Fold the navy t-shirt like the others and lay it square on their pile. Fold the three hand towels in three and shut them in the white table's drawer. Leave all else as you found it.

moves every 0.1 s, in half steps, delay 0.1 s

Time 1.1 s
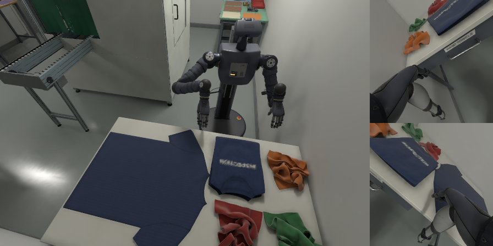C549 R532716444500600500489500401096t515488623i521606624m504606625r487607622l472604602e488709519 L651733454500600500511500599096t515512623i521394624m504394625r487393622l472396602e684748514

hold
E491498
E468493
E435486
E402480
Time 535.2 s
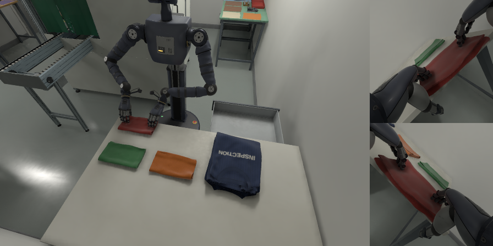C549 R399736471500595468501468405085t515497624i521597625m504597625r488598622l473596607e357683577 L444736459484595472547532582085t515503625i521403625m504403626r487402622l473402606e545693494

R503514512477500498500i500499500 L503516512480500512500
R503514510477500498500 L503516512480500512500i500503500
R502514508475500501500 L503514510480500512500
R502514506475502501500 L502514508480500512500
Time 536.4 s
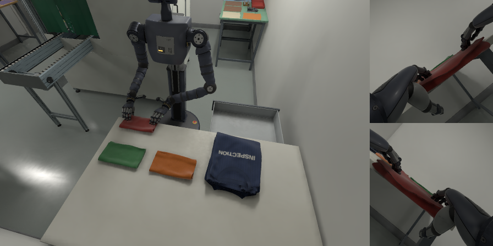C549 R400742473501567425501425433085t515497624i521597625m504597625r488598622l473596607e417706598 L444742462463566434532575557085t515503625i521403625m505403625r487402622l473402606e546700507

hold
R498502501500500500500
Ri500498501 Lm500502501r500501501
Rr500499500
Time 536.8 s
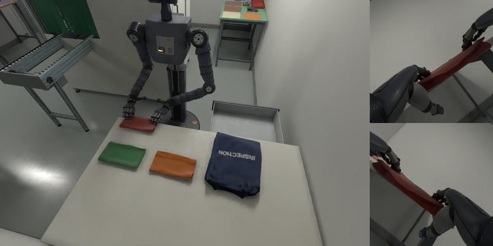C549 R400743474501561421501421439086t515497624i521598625m504597625r488598622l473596607e424707595 L444743462461561431530579553085t515503625i521403625m504403625r487402621l473402606e545701508

R501502504i501497501 L502502506r501502501
R501502510 L503502512m500503500
R501502512e492496517 L504504515
R503502512e488496518 L504504515i501503501
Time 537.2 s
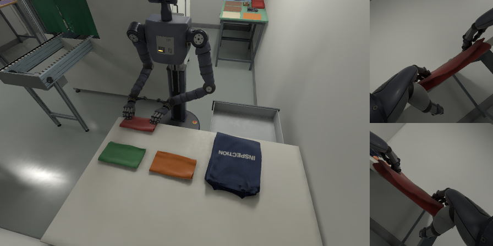C549 R401743475501561421501421439086t515497624i521597626m504597625r488598621l473596607e424706596 L444743463461561431530579554085t515503625i521403625m504403626r488403622l473402606e545701508

R502502508 Lr500501500
Lm499503500
R498502501i500497500
Li500503500r499501500
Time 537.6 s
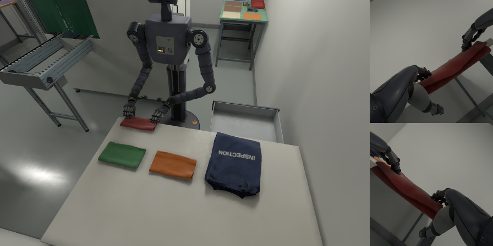C549 R401743476501561421501421439085t515497624i521597626m504597625r488597621l473596607e423706598 L445743465461561431530579553085t515503625i521403626m504403626r488403622l473402606e546701509

hold
Rt500504500i500494500m500494500r500494500l500495502 L500502500t500496500i500505500m500506500r500505500l500504502
R499494498m500495500r500495500 L499496498m500505500
R499490498t500504500i500494500m500495500r500495500l500495502 L499490498i500505500m500505500r500505500l500504502
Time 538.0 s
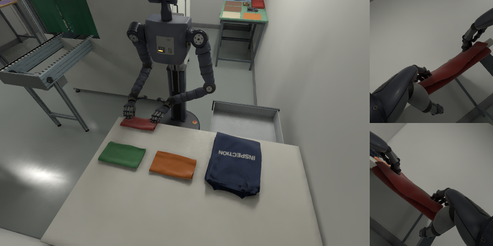C549 R401742476501561421501421439081t515499625i521595625m504595625r488595621l473593608e423706598 L445742465461561431530579553081t515501625i521405625m504404625r487405622l473404607e546701509

R499492498t500504500i500494500m500495500r500495500l500495501 L499492498t500497500i500505500m500505500r500505500l500504502
R499494496t500504500i500494500m500495500r500495500l500496500 L499494496t500497500i500505500m500505500r500505500l500504501
R499494496t500504500i500494500m500495500r500495500l500496500 L499494496t500497500i500506500m500505500r500505500l500505501
R499494496t500504500i500494500m500495500r500495500l500496500 L499494496t500497500i500506500m500505500r500505500l500504500
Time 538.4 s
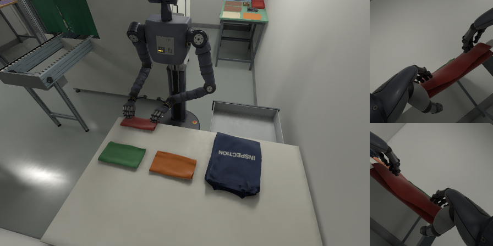C549 R401741476501562421501421438070t515504625i521588625m504590625r488589621l473586609e422706599 L444741465461562431530579554072t515497625i521410625m504410625r487410622l473412609e546701509

R499494496t500504500i500494500m500495500r500495500l500495500 L499494498t500497500i500506500m500505500r500505500l499501499
R499494498t500504500i500494500m500495500r500495500 L499494498t500497500i500506500m500505500r500505500l499498499
R499494498t500504500i500494500m500495500r500495500l500496500 L498494499t500497500i500506500m500505500r500505500l499497498
R501496498t500504500i500494500m500495500r500495500l500496500 L497496497t500497500i500505500m500505500r500505500l499497498
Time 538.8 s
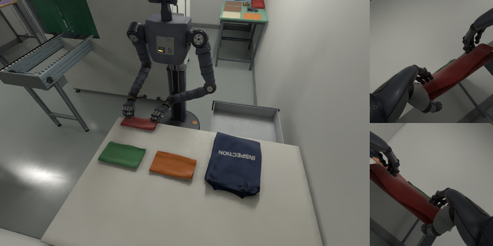C549 R401739475501562421501421438059t515508625i521582625m504584625r488583621l473580609e421706599 L444739464461562431530579554063t515494625i521416625m504416625r487416622l474417611e546701509

R501496496t500504500i500495500m500495500r500495500l500496500 L497496497t500496500i500505500m500505500r500505500l499497498
R501494496t500504500i500495500m500495500r500495500l500496500 L499494498t500496500i500505500m500505500r500505500l499492498
Rt500504500i500495500m500495500r500495500l500496500 L499494498t500496500i500505500m500505500r500505500
R499496498t500505500i500495500m500495500r500495500l500496500 L499494498t500496500i500505500m500505500r500505500
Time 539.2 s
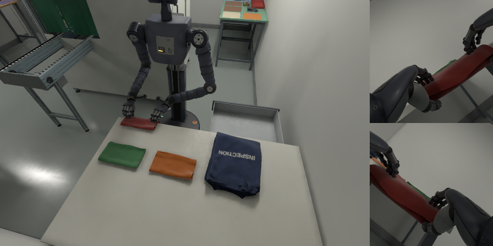C549 R401738475501562421501421438049t515513625i521577625m504578625r488577621l473575609e420706599 L444738464461562431530579554053t515489625i521422625m504421625r487422622l473414610e546701508

R499494498t500505500i500495500m500495500r500495500l500496500 L497494497t500496500i500505500m500505500r500505500
R499494496t500505500i500495500m500495500r500495500l500496500 L497496497t500495500i500505500m500505500r500505500
R501494496t500505500i500495500m500495500r500495500l500495500 L497494497t500495500i500505500m500505500r500505500
Rt500505500i500495500m500495500r500495500l500495500 L498494499t500495500i500505500m500505500r500505500
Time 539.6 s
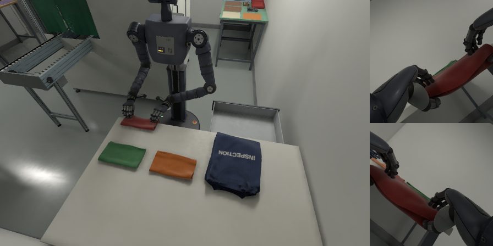C549 R401737474501562421501421438038t515519625i521571625m504572625r488571622l473570609e419706599 L444737463461562431530579554042t515484625i521427625m504427625r487427622l473410609e546701508

R499496498t500505500i500495500m500495500r500495500l500495500 L499494498t500495500i500505500m500505500r500505500
R499494498t500505500i500495500m500495500r500495500l500495500 L499496498t500495500i500505500m500505500r500505500
R499494496t500506500i500495500m500495500r500495500l500495500 L499496496t500495500i500505500m500506500r500506500
R501496498t500506500i500495500m500495500r500495500l500495500 L497494497t500495500i500506500m500506500r500506500
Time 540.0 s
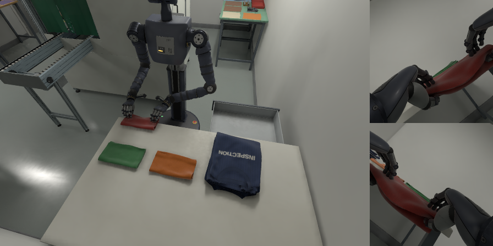C549 R401736473501562421501421438026t515525625i521566626m504566625r488565622l473563609e418705600 L443736463461562431530579554030t515478625i521433626m504433626r487433622l473410609e546700508

R501494498t500506500i500494500m500495500r500495500l500495500 L498494499t499495500i500506500m500506500r500506500
R501494498t500506500i500494500m500494500r500494500l500495500 L498494499t499494500i500506500m500506500r500506500
R499494496t500506500i500494500m500494500r500494500l500495500 L499494498t500494500i500506500m500506500r500506499
R499496496t500507499i500493499m500494499r500494500l500494500 L499496498t500494499i500507499m500507499r500506499
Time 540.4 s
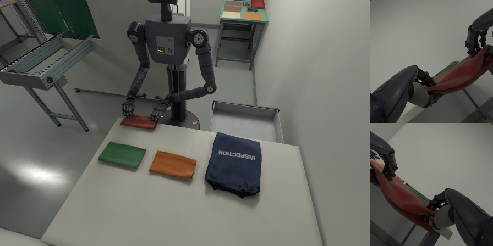C549 R401735473501562421501421438015t515531625i521560626m504561626r488559622l473557609e417705600 L443734462461562431530579554018t515473625i521440626m504440626r487440622l472410609e546700507

R499498498t500508499i500492499m500493499r500494499l500494500 L499498498t500493499i500507499m500507499r500506500
Rt500504499i499492499m500493499r500494499l500494500 Li500507499m500507499r500505500
Ri499492499m500493499r500494499 Lt500499500m500507499r500506500
Ri499491498m500492499r500494500 Li500507499m500508499r500506499
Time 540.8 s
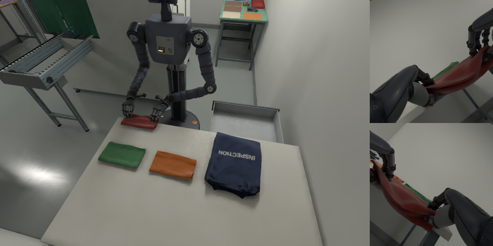C549 R401734473501562421501421438010t515531626i522556627m504557627r487554622l472550610e416705600 L443734462461562431530579554012t515471625i521444626m504444627r487446622l472410609e546700507

Rm500492499r500494500 Lt500498499i499507498m500504498r500506499
Rt500508498i500495498m500496498 Li499507498
Rt501523494i499488496m501493496 Lt500487497m501506497
Rt503535487i498483493m501490494 Lt502474492i499511495m501509496l500501500
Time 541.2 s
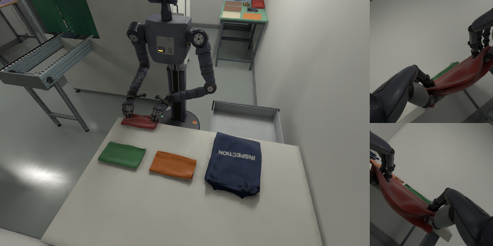C549 R401734473501561421501421439009t515528626i521551626m503553627r487549623l472548610e416705600 L443734462461561431530579554012t515474625i521448626m503447626r487450622l472410609e546700507

Rt504542481i497479490m501488493 Lt504463486i498517492m501512495
Rr502493496 Lt504462484i498519491m501513494l500502500
Rm502487494 Ll501502501
Ll501503501
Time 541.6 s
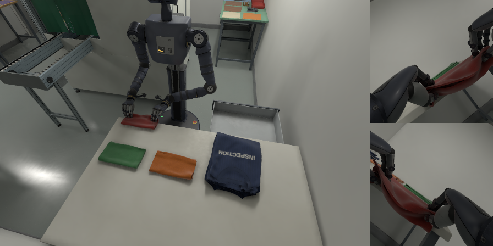C549 R401734473501561421501421439004t516532625i522551626m503552626r487548622l472548610e416705600 L443733462461561431530579553007t515469625i521448626m502448627r487450622l472412609e546700507

Rt504539482r501495498 Lt504464484i498520491m503513493l500502500
Li498521491l501500500
R499500498 L501500498m503514493l500499500
R499490496502500499500 L499488498t504463483r502506497
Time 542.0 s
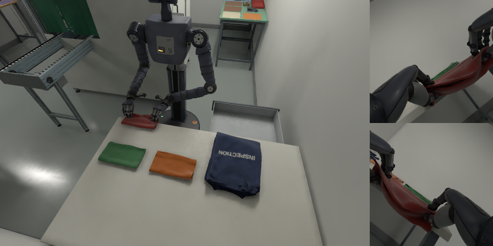C549 R401733473501561421501421439004t516532625i522551626m507552627r488547622l472548610e416705600 L443733462461561431530579553006t516469625i522449626m504448627r487450622l472412610e546700507

R498478494 L499478496501500498500m499514493
R498470494502500499500m498488493 L498472494l501500500e505492488
R498466494504500501500 L498466492504500499500r500502499e506490484
R499462490508498500500 L499462490509500495500l500499500e508488483
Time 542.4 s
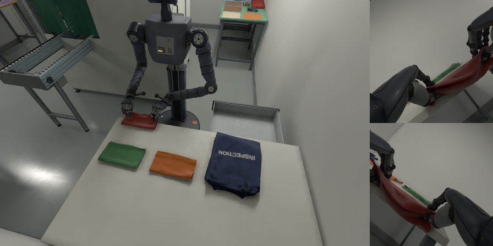C549 R401729472501563422501422437004t516532625i522551626m507552627r488545621l472548610e411705601 L443729461462562432531578554005t517470625i522450626m509449626r488454620l472412610e548699506

R500458485513498501500 L501460487512500492500t503462483e510486483
R500456484515498500500 L500458484512502492500i497520491l500499500
R502456483515498500500 L501456481512502492500
R502458483515498500500t503540482 L503456481512502492500
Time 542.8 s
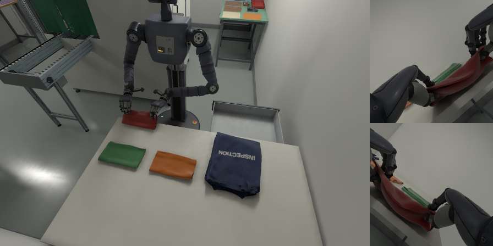C549 R401720469502570428502428430004t516532625i522550626m507552626r488545621l472548610e384698599 L443720459464570438535572560005t516470625i521450625m508450626r488455620l472412610e549696502

R504458482515498500500 L505458482513502494500
R506460484515498500500 L507460481513502494500
R506462484515498502500 L507462481512502492500
R507464481517496502500 L507462481512504491500e507470463
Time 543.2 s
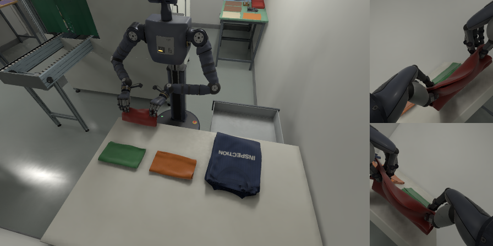C549 R402712466502577436503436423004t516532626i522550626m507551626r488545621l472548610e363687588 L444712455467577445539564566005t516471625i520451625m508450626r488455620l472411609e551693497

R507464481516496500500i496478490 L510464483512504491500e508468461
R509462481515496500500 L512464482512504492500
R512462482515496502500 L512464482514502492500
R512462484515496502500 L512462482514504492500
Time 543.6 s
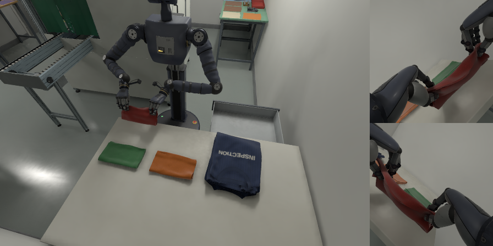C549 R404705462503584445505445417004t516531626i522549625m506551626r488544621l472548610e354680576 L446705452470584454545555570005t516471625i520451625m508451626r488455620l472411609e552687489

R510462485517496502500 L512462482514504490500m497512494
R510460485517496502500 L512462484514502490500
R510460485517496502500e487470445 L513460486514502490500
R513460486517496502500 L515460486514504490500t504460482i499520490
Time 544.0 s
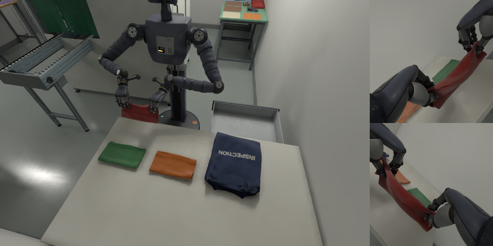C549 R406697459504590456508456411004t516531626i522549625m506551626r488544621l472548610e350675565 L448697448475590463550544575005t515471625i520451625m502451626r488455620l472411609e553680483

R513458486517498502500 L515458486514504490500
R513458486517498502500 L515460486514502490500r500501500e500456469
R509466489515498502500 L513466488512502491500
R505482495 L509482494
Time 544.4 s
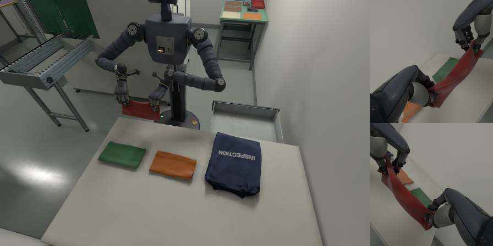C549 R409688457504594467511467406003t516531626i522549625m506551626r488544620l472548610e350670553 L451688446481594473554534577005t516471625i520451625m502452626r488456620l472411609e553672477

R499494498 L503496497r500501499
R496498501500500500500
hold
hold
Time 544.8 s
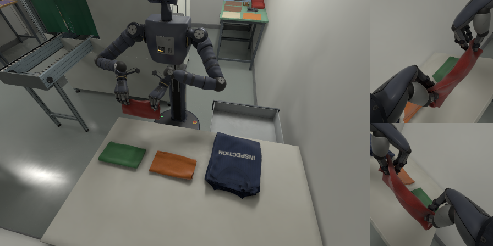C549 R410687457504595470511469405003t516531626i522549625m506551626r488544620l472548610e350669550 L451687446482595475555531577005t516471625i520451625m502452626r488456620l472411609e553669475

hold
R498502499
B501500503
B503500509
Rr500499499 B505500518
B507500526
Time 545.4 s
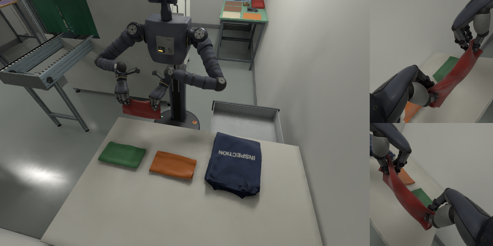C549 R411687456504595469512469406003t516531626i522549625m506551626r488544620l472548610e350669548 L452687445482595474555531578005t516471625i520451625m502452626r488456620l472411609e554669475

R499500496 B509500533
R499500496t503541481 L503502497500498500500 B511500539
B513501545
R500500498 L504502499 B515501552
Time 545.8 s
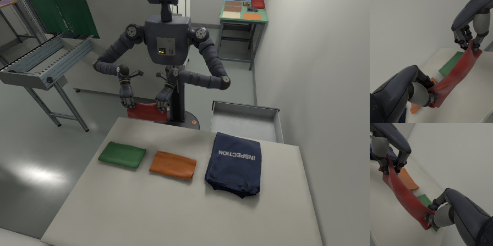C549 R421687446507595470521469407003t517531626i522549625m506551626r488544620l472548610e352669533 L464687440485595473547531582005t515471625i520451625m502452626r488456620l472411609e561669479

B516501558
B518501563
B519501568
R500500498 L504500498 B520501572
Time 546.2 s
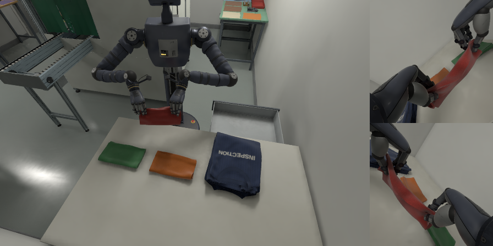C549 R442687432512595472536469412003t517532626i522549625m506551626r488543620l472548610e359669506 L485687433489595471533531589005t515471625i520451625m502452626r488456620l472411609e575669488

B522502576
B523502580
B523502581
B523502582
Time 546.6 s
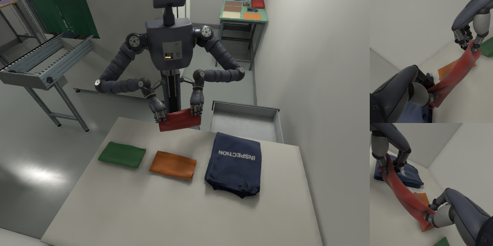C549 R473687419518595475555469422003t518532626i522550625m506550626r488543620l472548610e376669472 L515687429496595469512531594005t514471625i520451625m502452626r488456620l472411609e590669503

B524502584
R500500500 B525502586
Rt501540481 B525502586
B524502585
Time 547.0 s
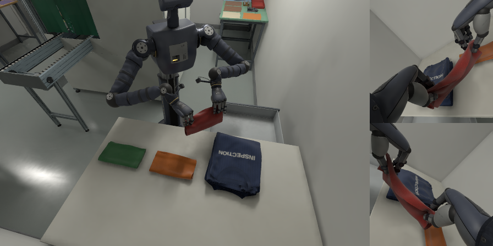C549 R510687413523595480572469438003t519532626i522550626m506550626r488543620l472548610e403669440 L548687433504595469488531594005t513471625i520451625m502451626r488456620l472411609e603669523

B523502583
B523502581
B522502578
L501502501 B521502575
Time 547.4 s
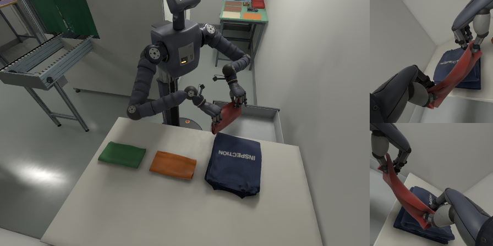C549 R548687416527595487585470458002t520532626i522550626m506550625r488543620l472548610e437669416 L579687445511595471465531588005t512471625i520451625m502451626r488455620l472411609e610669546

B520502571
R499498499 B519502566
B518502561
B516501555
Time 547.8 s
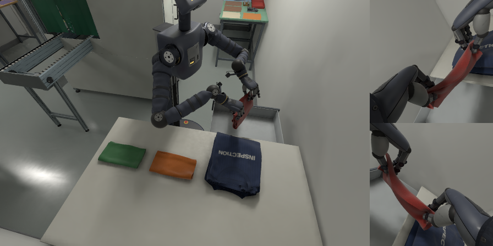C549 R578687426529595493593470477002t521532626i522550626m506549625r488543620l472548610e470669402 L603687461517595474447531579005t511471625i520451625m502451626r488455620l472411609e611669566

B514501549
R498500497 B512501544
L500500500 B511501538
L500500500 B509501531
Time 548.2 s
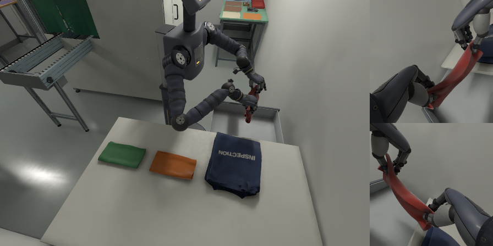C549 R598687437530595497595470491002t522533626i522550626m506549625r488543620l472548610e494669397 L617687475521595477436531570005t511471625i520451625m502451626r488455620l472411609e609669581

B506501523
L499502498 B504501516
R496498495 B502501508
hold
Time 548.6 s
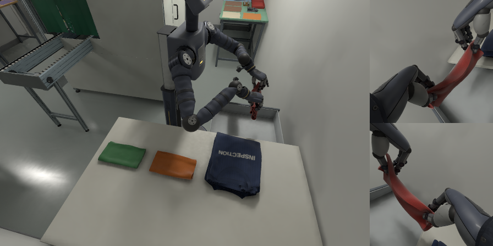C549 R607687443530595499595470498002t522533626i522550626m506549625r488543620l472548610e506669396 L624687482523595479431531565004t511471625i520451625m502451626r488455620l472411609e608669587

hold
L500500500
hold
hold
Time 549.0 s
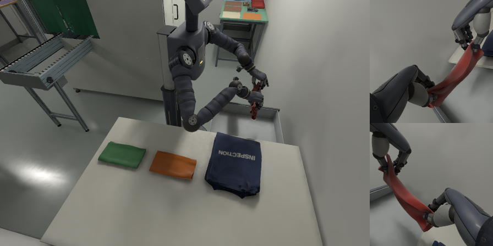C549 R607687443531595500595469499002t522533626i522550626m506549625r488543620l472548610e507669396 L623687483523595479431531565004t511471625i520451625m502451626r488455620l472411609e608669587

hold
R504502498500500500500 L502502499 B500500500
R522516495 L516516497
R544532490500498500500 L533534497500498500500
R556542489 L544544497501496502500
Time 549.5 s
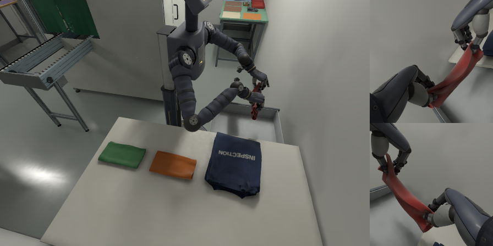C549 R610689442530595500595470499002t522533626i522550626m506549625r488543620l472548610e508669396 L625689482523595479431531565004t511471625i520451625m502451626r488455620l472411609e608669587

R558542489 L544544497501494502500
R555542487500500500500 L542544496
R553540486 L541544494500496500500
R551542487499498498500 L541544494500496500500
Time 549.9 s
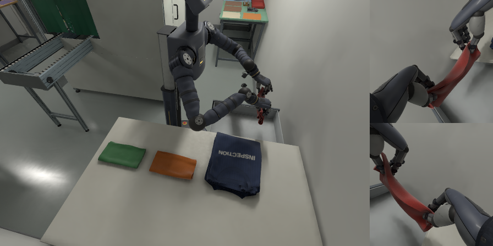C549 R622698440529596500596471500002t522533626i522550626m506549625r488543620l472548610e514673400 L634698481522595480428530563005t510471625i520451625m502451626r488455620l472411609e606671587

R551544487 L543546493502496499500
R548546486500498500500 L543546493502496499500
R548544486 L543546493500496500500e498506486
R548544486498500501500 L542548491500496500500e500504485
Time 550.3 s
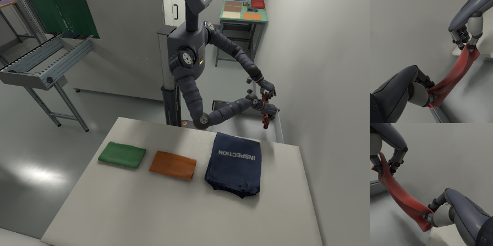C549 R632707438529596501596471501002t522533626i522550626m506549625r488543620l472548610e520675404 L643707479522596481427529562005t510471625i520451625m502451626r488455620l472411609e605674585

R548546486498502501500 L544550490503498501500
R548550486 L548550491
R550550485499502503500 L550552490
R548550484499504503500 L548552491501498502500
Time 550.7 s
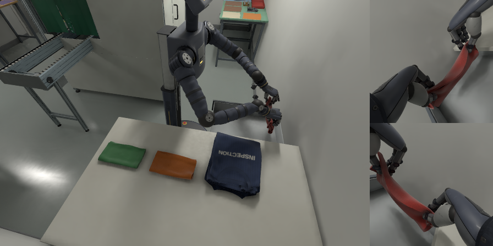C549 R642717436528596500596472501002t522533626i522550626m506549625r488543620l472548610e528677410 L653717477521596482426528561005t510471625i520451625m502451626r488455620l472411609e606674580

R546550485 L546552491
R542550487498502501500 L544550490503500501500
R538548488499502503500 L540550492
R528546490 L533546495503500501500
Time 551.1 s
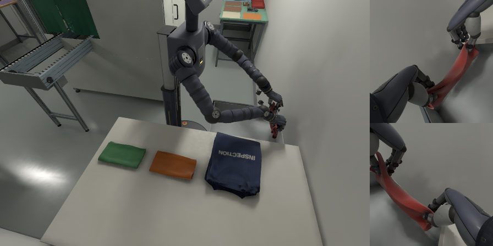C549 R652728433525597500597475499002t522533626i522550626m506549625r488543620l472548610e537678416 L662727474520597483425526561005t510471625i520451625m502451626r488455620l472411609e606676573

R522544491501504502500 L523546497
R515542494 L516542497503498501500
R509540496498500501500 L511542500
R507538495498500501500 L509538501
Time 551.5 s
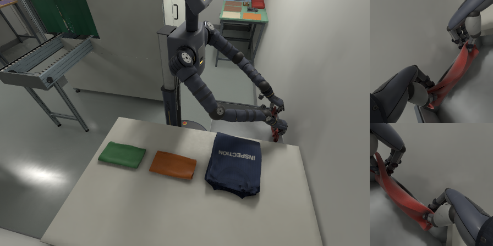C549 R656736432524597500597476498002t522533626i522550626m506549625r488543620l472548610e543677422 L667736473518597484425524561005t510471625i520452625m502451626r488455620l472411609e605677567

R507536495 L507538501503500501500
R507534497 L507536501
R505534496498500501500 L505536502
R501532497 L502534504
